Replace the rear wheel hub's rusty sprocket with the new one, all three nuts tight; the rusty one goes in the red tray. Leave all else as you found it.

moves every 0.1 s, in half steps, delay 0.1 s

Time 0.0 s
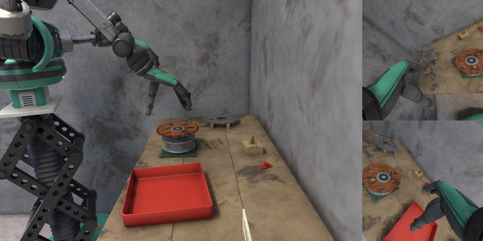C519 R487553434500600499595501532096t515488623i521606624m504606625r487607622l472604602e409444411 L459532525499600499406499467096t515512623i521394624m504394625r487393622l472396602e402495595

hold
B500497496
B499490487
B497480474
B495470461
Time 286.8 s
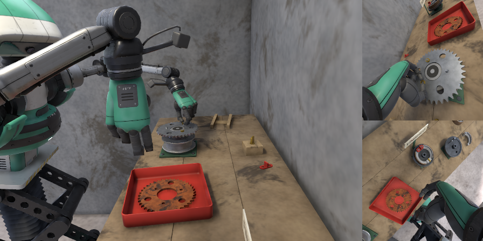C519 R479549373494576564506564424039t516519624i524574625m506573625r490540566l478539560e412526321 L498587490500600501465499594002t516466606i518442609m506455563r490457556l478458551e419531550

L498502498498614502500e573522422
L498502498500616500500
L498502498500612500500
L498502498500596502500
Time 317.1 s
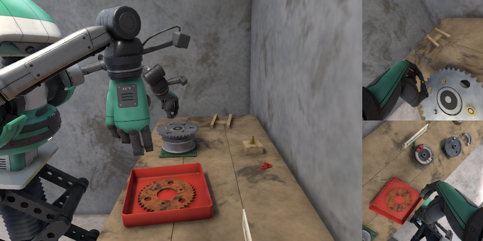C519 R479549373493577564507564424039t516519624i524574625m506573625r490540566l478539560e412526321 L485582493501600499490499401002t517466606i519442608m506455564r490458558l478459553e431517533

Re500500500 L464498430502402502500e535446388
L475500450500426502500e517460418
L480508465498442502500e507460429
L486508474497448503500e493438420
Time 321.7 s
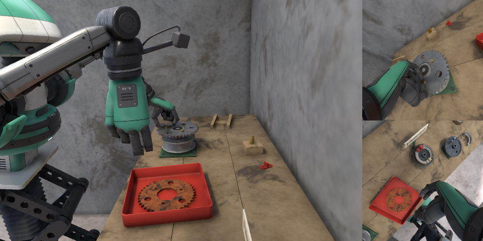C519 R479549374494576564507564424039t516519624i524574625m506573625r490540566l478539560e412526321 L481586482499600500400499497002t517466606i520442608m506455563r489457556l478458551e413509550

L497504495500600500500
L497504495498592500500
L499504494498586500500
L499502494498582498500e501546514
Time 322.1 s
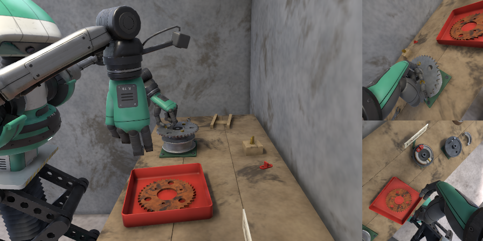C519 R479549373493576564506564424039t516519624i524574625m506573625r490540566l478539560e412526321 L481586481499600501419498558002t517466607i520443608m506455563r489457556l478458551e408515556

L499502494498584498500e510568510
L499502496498590500500t503494497e523580501
L499502496498594500500e536574486
L499502496498604500500
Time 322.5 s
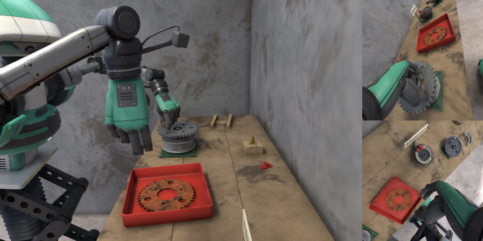C519 R479549373494576564507564424039t516519624i524574625m506573625r490540566l478539560e412526321 L481586481499600501466499594003t518467607i520443608m506455563r489457556l478458551e412528556

L499502494498612500500
L499502494498618500500e575520432
L499502494498614500500
L499502496500600500500
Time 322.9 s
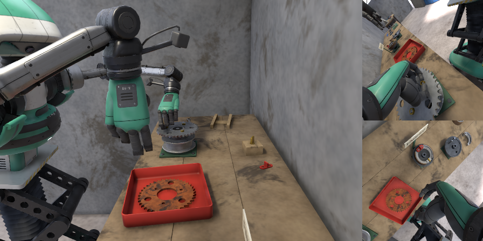C519 R479549374494577564507564424039t516519624i524574625m506573625r490540566l478539560e412526321 L481587481500600500533500594003t520467607i520443608m506455563r489457556l478458551e421533548

L499502496500578500500e546500439
L499502496500546500500
L499502496500520502500
Lt497493497i500506497
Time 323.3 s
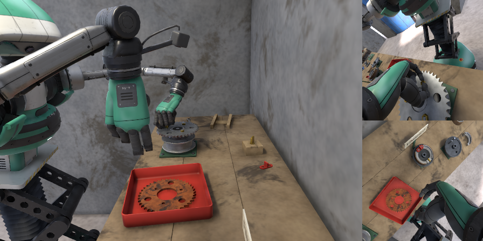C519 R479549373494576564507564424039t516519624i524574625m506573625r490540566l478539560e412526321 L481587481500600500571500570003t521468607i520443608m506455563r489457556l478458551e430533537

hold
L501502496500500500500
L502502498t499496498i501503498
L502502500500496500500t501500500i501500500
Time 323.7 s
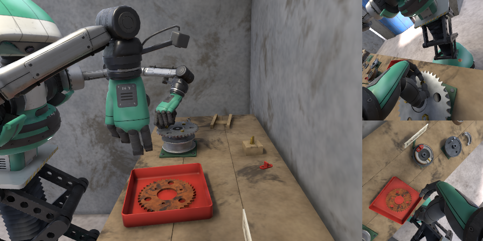C519 R479549374494576564507564424039t516519624i524574625m506573625r490540566l478539560e412526321 L481587481500600500572500569003t521468607i519443608m506455563r489457556l478458551e431533536

L504500501500484500500t500501500i500499500
L502500502500464500500t500502500i500498500
L500500502500436500500t500503501i500498500
L500500502500406500500t500504501i500497500e442492570
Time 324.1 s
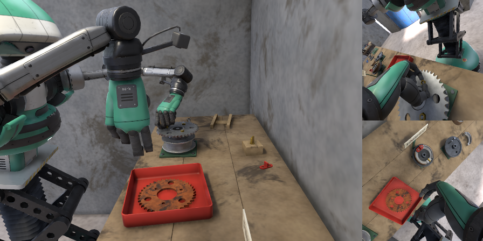C519 R479549373493576564506565424039t516519624i524574625m506573625r490540566l478539560e412526321 L481587481499600501553500585006t521469607i519441608m506455563r489457556l478458551e427534541

L501500504500386500500t499504500i499495500m500500502r500501501l500501501
L498498502500378500500t498501499m500501505r500501502l500500503
L498496500498384498500t498499499i499497500m500502507r500502506l500501504e427478559
L498498500498396498500t498498499m500501507r500501504l502503504
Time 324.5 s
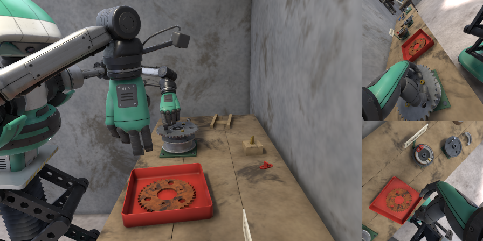C519 R479549373493576564507564424039t516519624i524574625m506573625r490540566l478539560e412527321 L482587482499600501476499597010t519472607i518436608m506457568r490458558l477459554e413531555

L498498500500404498500m500500505r500501507l501502505
L498498500500408500500m500499504
L498498500500412500500r500501503
L498500500500412500500r500500502l501500502
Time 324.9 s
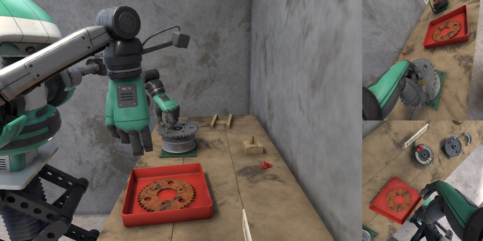C519 R479549373493576564507564424039t516519624i524574625m506573625r490540566l478539560e412527321 L481586482499600501423499564010t518471606i518436608m506456574r490460565l478461558e407526559

L500500500500406500500l501500501
L500498500500400498500
L500498500502392500500
L500500500502384500500t499500500e573482439
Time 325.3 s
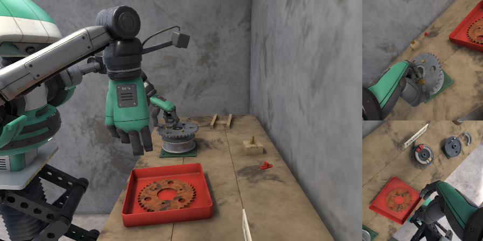C519 R479549373494576564507564424039t516519624i524574625m506573625r490540566l478539560e412527321 L481586482499600499400499501010t518471606i518436608m506456574r490459566l479461559e413524555

L500500500502378500500
L500498500502376500500e583488410
L498500498502376502500
L498500498502376502500e564478402
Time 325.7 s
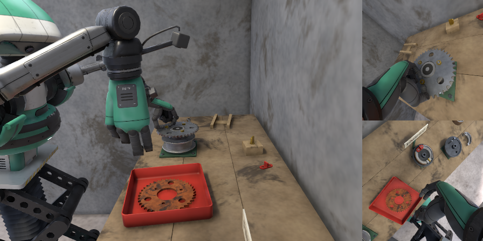C519 R479549373493576564506564424039t516519624i524574625m506573625r490540566l478539560e412526321 L481586481500600499433499426010t517471606i518436608m506456574r490459566l479461559e428522539

L496502499503376503500e549446395
L498498498503376503500e535426390
Re500502500 L498494498502388502500e522444405
L500496498502406500500e513468430
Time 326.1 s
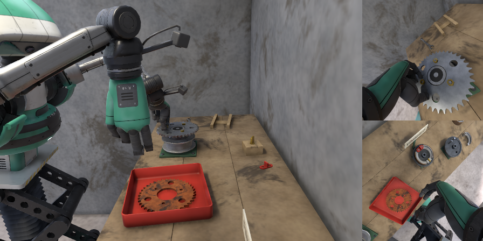C519 R479549373494576564507564424039t516519624i524574625m506573625r490540566l478539560e412527321 L480587481500600500510500401010t517471606i518436608m506456574r490459566l479461559e435511519

L500498500500438500500
L500500500500472500500
hold
L498498498500500502500
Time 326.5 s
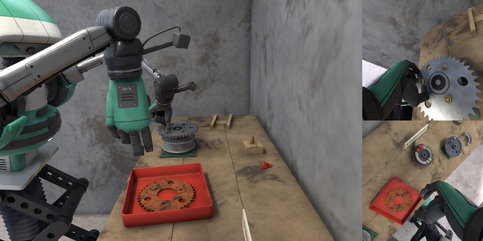C519 R479549373493576564507564424039t516519624i524574625m506573625r490540566l478539560e412527321 L481587481500600500537500407010t517471606i518436608m506456574r490459566l479461559e436510514

hold
hold
L500500502500480500500t500497500i500503500e499496494
L500498502500462498500t500495500i500505500e500486480
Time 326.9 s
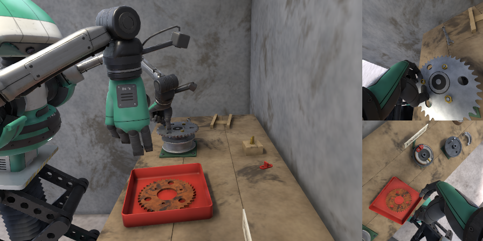C519 R479549373493576564507564424039t516519624i524574625m506573625r490540566l478539560e412527321 L480587481499600500541501409009t517470606i518436608m506456574r490459566l479461559e437510514

L500498500500470498500
L500498500500490500500i500505500
L498500500500504500500t500498500i500505500
L500498502500506500500t500503500i500503500
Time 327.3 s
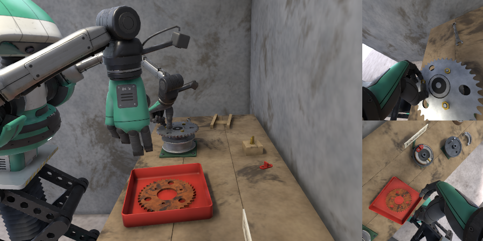C519 R479549373493576564506564424039t516519624i524574625m506573625r490540566l478539560e412527321 L480586481500600500552501415002t517466607i518442608m506456574r490459566l479461559e436509511

L500500500500510500500t501500498i501502498m500500499r500500499e497492497
L500500500500516500500t501496497i501504496m500500497r500500497l500500498
L498500500500536500500t501493497i501506496l501500497
L500498502500560500500t500494498m500500497r500500497
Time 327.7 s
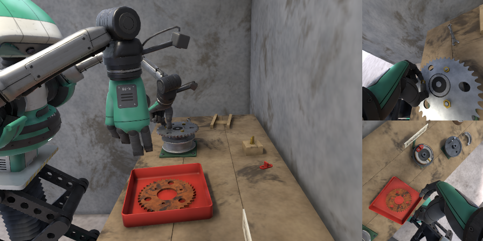C519 R479549373493576564506565424039t516519624i524574625m506573625r490540566l478539560e412527321 L480586481500600500540500408002t518466606i518442607m507456572r490459564l479461558e436507512

L500498502500588502500t500493497i501508497m500500497r500500497l501499497e479468525
L500498502500608502500m500500497
L498498502500618502500m500500497r500500497l500500498e462464558
L498500502498620500500i502508496m500500497r500499497l500500498
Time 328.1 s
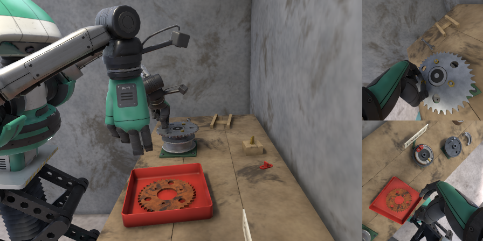C519 R479549373493576564507564424039t516519624i524574625m506573625r490540566l478539560e412527321 L481586481500600500471500404002t518466606i518443608m507456568r490460561l479460555e430501520

L500500502498622502500
L500500500498622502500m500500497r500499497l500499498e445514602
L500502498500622500500e441548615
L498502498498620500500e435568615
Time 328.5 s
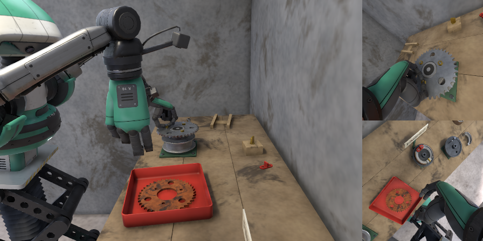C519 R479549373493576564507565424039t516519624i524574625m506573625r490540566l478539560e412527321 L481586482499600500409499459002t517466606i519442608m507456565r490459557l478460552e420503540

L498502498498614500500t501493497m500499498r500499498l500499499
L498502498498608500500
L498502498498598500500
L498502498498588500500
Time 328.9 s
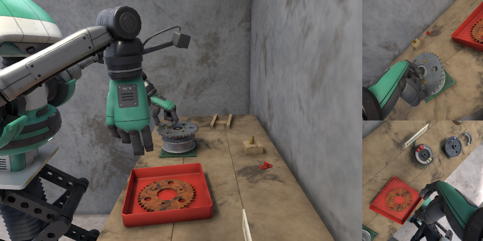C519 R479549374493576564506564424039t516519624i524574625m506573625r490540566l478539560e412527321 L481586482499600501403499525002t517465606i519442609m507455563r490458556l478459551e410511552

L498502498498580500500
L497502497498580500500e501550516
L497502497498582500500e509574512
L497502497498584502500e523582501
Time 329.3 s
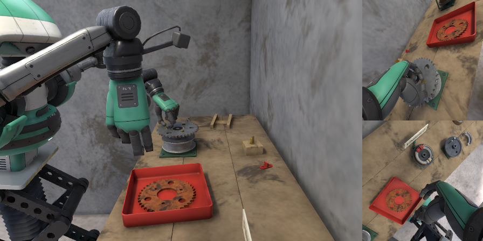C519 R479549373493576564507564424039t516519624i524574625m506573625r490540566l478539560e412527321 L482586482500600501438499579002t517465606i519442609m507455563r490458556l478459551e408522557

L497502497498594502500e536580486
L497502497498608502500
L497502497498606502500
L497502497498590502500
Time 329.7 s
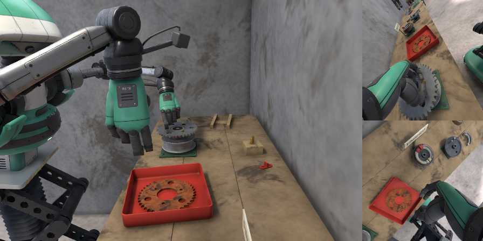C519 R479549373493576564506564424039t516519624i524574625m506573625r490540566l478539560e412526321 L482586481500600501503499600002t517466606i519442608m507455563r490458556l478459551e417533552

L498502498498558502500
hold
hold
hold
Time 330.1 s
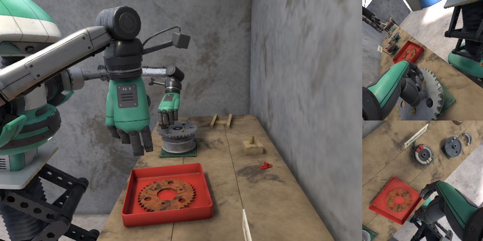C519 R479549373493576564507564424039t516519624i524574625m506573625r490540566l478539560e412526321 L482586481500600500528500596002t517466606i519442608m507455563r490458556l478459551e422535547

L498502500500498500500t501495498i500506497
L498502500500492500500t500499499i500501499
L498502502500474502500t500501500i500499500
L498502502500450502500t500502500i500498500e470490529
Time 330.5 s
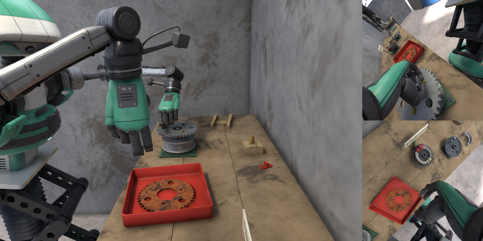C519 R479549373493576564507564424039t516519624i524574625m506573625r490540566l478539560e412526321 L481586481500600500521500598002t517466606i519442608m507455563r490458556l478459551e421535549

L498502502500422500500t500503501i500498500
L500500502500400500500t500503500i500497500
L498496502500396500500t501505501i500494500m500501503r500501502l500501501e442472542
L498496502500402500500t501502500i499494500m500501507r500503503l500501504
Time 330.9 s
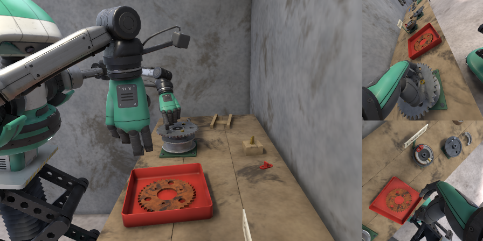C519 R479549373493576564507564424039t516519624i524574625m506573625r490540566l478539560e412527321 L482587482499600501460499592008t517470606i519438608m507455563r490458556l478459551e410531557

L498498500500408498500i499497499m500502507r500501506l500501503
L500500500500410500500m500500506r500501504l501501505
L500498500500410500500i499501500m500500505r500500503l501500503
L500498500500404500500r500500502l500500503
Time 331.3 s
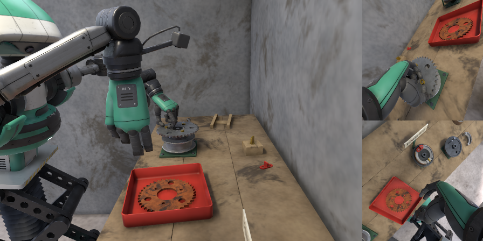C519 R479549373493576564507564424039t516519624i524574625m506573625r490540566l478539560e412526321 L481586482499600500414499551010t517471606i518435608m507457572r490460562l478460557e407527559

L498498500500398500500r500500502l500500502
L498498500502392500500r500500502
L500500500502386500500r500500502
L500498500502384500500r500500502l501500501e580490427
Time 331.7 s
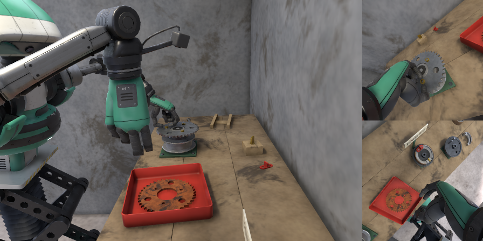C519 R479549373494576564507564424039t516519624i524574625m506573625r490540566l478539560e412526321 L481586482499600499402499480010t517471606i517435608m507457574r490460564l478460559e416526552

L500498500502382500500r500500502
L498498498504384501500l500501501e575494412
L497502497502384502500e565474406
L498500498502396502500e548450410
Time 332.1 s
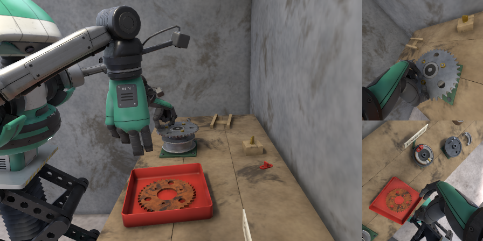C519 R479549373494577564507564424039t516519624i524574625m506573625r490540566l478539560e412527321 L481586481500600499446499416010t517471606i517435608m507457574r490460566l478461560e430524536

L498498498502414502500e530444424
L498496498502444502500e515460449
L498500500
hold
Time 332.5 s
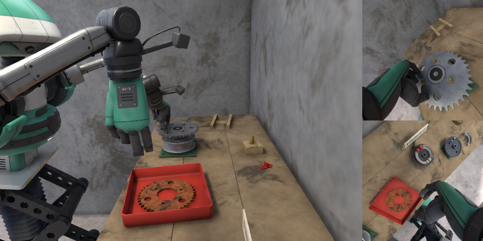C519 R479549373493576564507564424039t516519624i524574625m506573625r490540566l478539560e412527321 L480586481500600500486500401010t517471606i517435608m507457574r490460566l478461560e434516525

hold
hold
L500498500500514500500t500496500i501504500e495486503
L502498502500526500500t500495500i501506500e489472506
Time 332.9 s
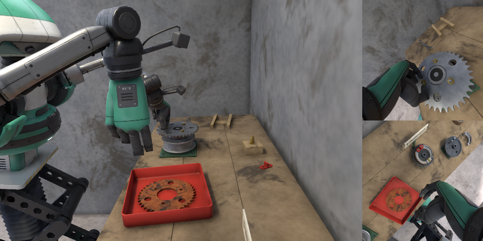C519 R479549373493576564507564424039t516519624i524574625m506573625r490540566l478539560e412527321 L480586481499600500482500402009t517470606i518436608m507457574r490460566l478461560e434515525

L501498504500524500500
L500498502500514500500i500506500
L498500500500508500500t500502500i500505500
L500500500500506500500t500504500i500503500
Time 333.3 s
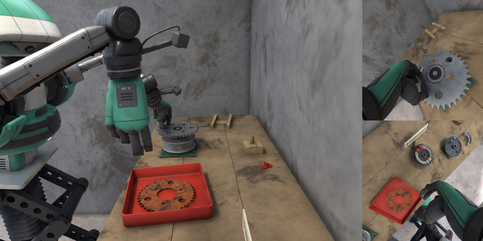C519 R479549373494576564507564424039t516519624i524574625m506573625r490540566l478539560e412527321 L481586482500600500470500405002t518467607i518442609m507457574r490460566l478461560e432512527

L500500500498508500500t500499499i501503498r500500499l501500499
L500500500500516500500t500495497i501505496m500500497r500500497l501500497
L500500500500536500500t501492496i502507495e486490520
L500500500500560500500m500500497r500500497l501500497
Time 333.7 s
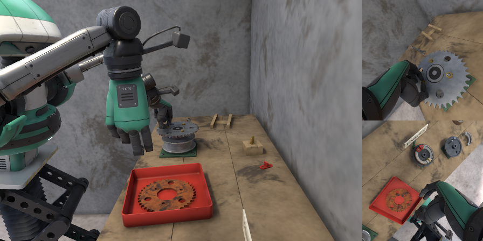C519 R479549373493576564507564424039t516519624i524574625m506573625r490540566l478539560e412527321 L481586482499600500458500409002t518467606i519443608m507457571r490460564l479461557e431511529

L503500503498588500500t501493497i502509496m500500497r500500497l501499497
L503500503498608502500m500500497r500500497
L503500503500620500500m500500497r500500497l500500498
L502502502500620500500m500500497r500500497l500500498e425520586
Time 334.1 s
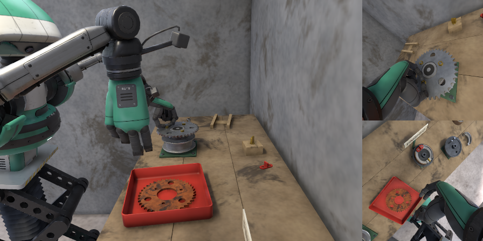C519 R479549373493576564507565424039t516519624i524574625m506573625r490540566l478539560e412527321 L481586482499600500409499458002t518467607i520443608m507457568r490460560l479460554e420512544

L500502502500616500500
L500502500498610500500m500500497r500499498l500499498
L500504500498600500500e453518539
L500504502498590500500
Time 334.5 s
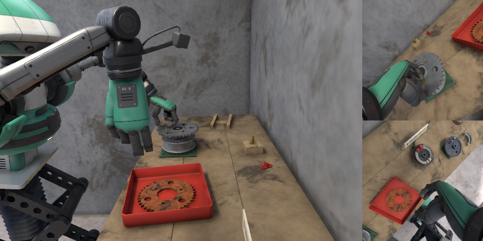C519 R479549373493576564506565424039t516519624i524574625m506573625r490540566l478539560e412526321 L482586482499600500406499533001t518466606i520443608m507456565r491460558l479460552e408516556

L500504502498582500500m500499498r499499499l500499499
L498504500498580500500
L498502500498580500500e511552504
L498502500498582500500m500499500r500499499e520572500
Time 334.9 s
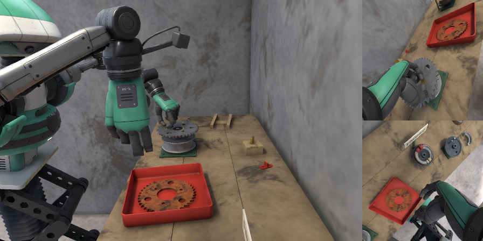C519 R479549373494576564507565424039t516519624i524574625m506573625r490540566l478539560e412527321 L482586482500600501438499579002t518466606i520443609m507456563r490459557l478459551e408522557

L498504500498594502500e539574483
L498504500500608502500
L498504500498606502500
L498504500498590502500
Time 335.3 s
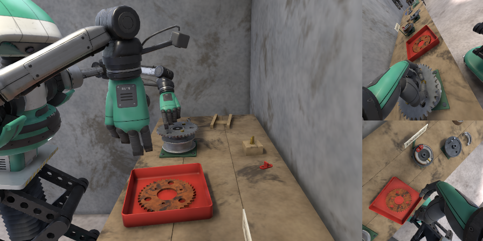C519 R479549373494576564507564424039t516519624i524574625m506573625r490540566l478539560e412527321 L482586481500600501494499600002t518466606i520443609m507455563r490458556l478459551e414531554

L498504500498558502500
hold
L498504502500506502500
hold
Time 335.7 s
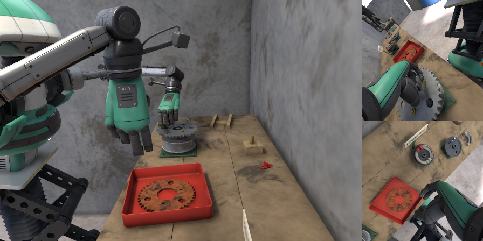C519 R479549373494576564507564424039t516519624i524574625m506573625r490540566l478539560e412527321 L482586481500600500528500596002t518466606i520443609m507455563r490458556l478459551e422534547

hold
L500500500500500500500
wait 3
L500502502500498502500t501495497i500507496r500499500
L498504502500492502500t501498499i500502499
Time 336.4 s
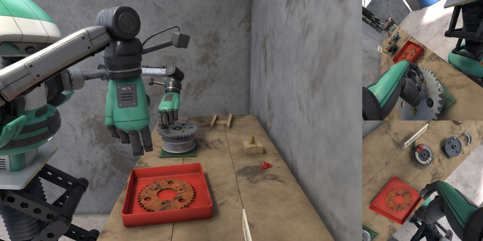C519 R479549373493576564507564424039t516519624i524574625m506573625r490540566l478539560e412527321 L482586481500600500528500596002t518466606i520443609m507455563r490458556l478459551e422534547

L499504504500474502500t500501500i500499500r500501500
L499502504500450500500t500502500r500501500
L499502504500422500500t500503501i500498500
L501500504500400500500t500503500i500498500e439478548
